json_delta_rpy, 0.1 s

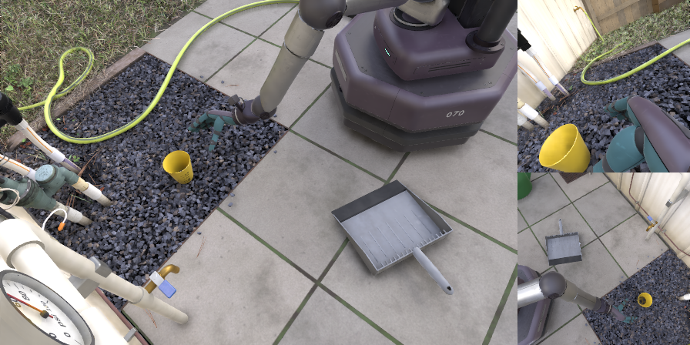R 735 130 107, 72 48 -50, 56 -83 0, 96, tips 15 -12 123, 21 106 124, 4 106 125, -13 107 122, -28 104 102. Camera 531 817 906, 3 -55 -84, -99 10 -10

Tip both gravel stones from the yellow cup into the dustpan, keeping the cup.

{}
